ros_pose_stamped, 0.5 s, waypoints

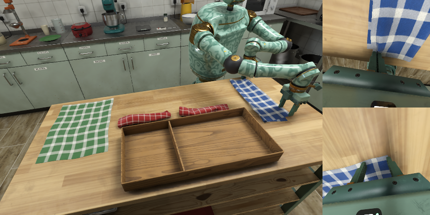R 657 -160 16, 0 1 -100, 90 -44 -1, 58. L 332 -31 14, 0 0 -100, -48 -88 0, 2. Base. Camera 837 -1034 606, -65 43 -63, 59 81 -6
right_pose: {position: {x: 0.6569, y: -0.1605, z: 0.0160}, orientation: {x: -0.850, y: -0.527, z: -0.002, w: 0.004}}
right_gripper: {position: 0.0580}
left_pose: {position: {x: 0.3317, y: -0.0310, z: 0.0139}, orientation: {x: 0.968, y: -0.249, z: -0.001, w: 0.001}}
left_gripper: {position: 0.0020}
base: {forward: 0.0000, left: 0.0000, turn_left: 0.000}

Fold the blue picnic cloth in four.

right_pose: {position: {x: 0.6575, y: -0.1593, z: 0.0113}, orientation: {x: -0.850, y: -0.528, z: -0.003, w: 0.007}}
left_pose: {position: {x: 0.3313, y: -0.0309, z: 0.0105}, orientation: {x: 0.968, y: -0.250, z: -0.003, w: 0.001}}
left_gripper: {position: 0.0000}
base: {forward: -0.0001, left: 0.0000, turn_left: 0.000}
